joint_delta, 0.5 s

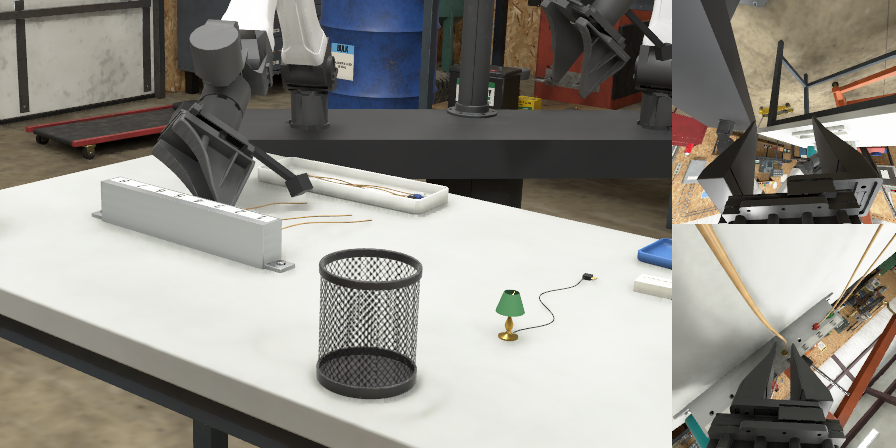R joints -19 41 96 -21 88 49, 650 -460 26, 86 -26 -44, 51 51 69, 20. L joints 37 -8 118 43 61 -32, 270 68 109, 4 -62 -78, 97 21 -13, 75. Camera 1857 -494 389, -95 13 -30, 13 99 3

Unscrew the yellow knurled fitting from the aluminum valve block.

R539513384679621371480
